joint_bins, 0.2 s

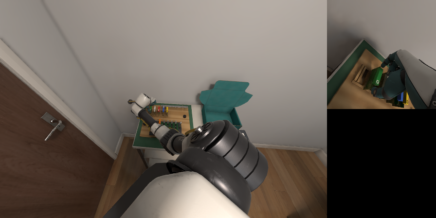R joints 22 12 70 -23 -73 49, 517 -419 83, -10 -10 -99, 63 -78 1, 38, tips 15 10 124, 15 83 125, 6 44 74, -10 40 66, -21 40 59. Torso joints 456. Base. Head -47 49. Camera 44 -61 753, 44 -48 -76, -74 -68 0

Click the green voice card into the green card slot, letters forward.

128 128 127 128 129 128 87 128 132 128 128 123 128 128 128 128 128 128 128 128 128 128 128 128 128 128 128 128
